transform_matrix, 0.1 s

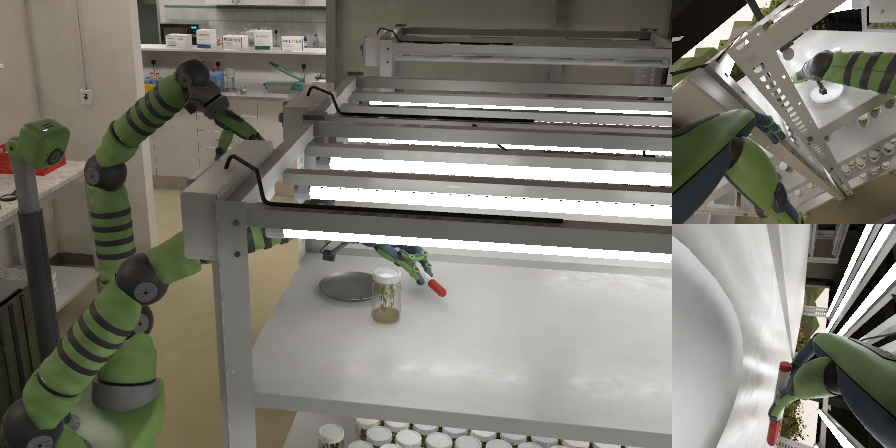R 838 7 41, 76 -44 -48, 51 86 2, 10, tips 15 20 147, 15 54 144, 6 36 73. L 395 198 174, 0 0 -100, -100 0 0, 118, tips 15 27 141, 23 -110 144, 6 -110 144. Camera 916 -1443 688, -17 92 -35, 98 18 0
right matrix: -0.404 0.508 0.761 0.838 0.259 0.861 -0.438 0.007 -0.878 0.020 -0.479 0.041; gripper: 0.010; thumb: 0.015 0.020 0.147; index: 0.015 0.054 0.144; middle: 0.006 0.036 0.073
left matrix: -0.001 -1.000 -0.001 0.395 -1.000 0.001 -0.001 0.198 0.001 0.001 -1.000 0.174; gripper: 0.118; thumb: 0.015 0.027 0.141; index: 0.023 -0.110 0.144; middle: 0.006 -0.110 0.144

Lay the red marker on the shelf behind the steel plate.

right matrix: -0.465 0.504 0.728 0.833 0.223 0.862 -0.455 0.018 -0.857 -0.049 -0.513 0.017; gripper: 0.000; thumb: 0.013 0.024 0.147; index: 0.016 0.049 0.142; middle: 0.006 0.035 0.072
left matrix: -0.001 -1.000 0.000 0.395 -1.000 0.001 -0.001 0.198 0.001 0.000 -1.000 0.174
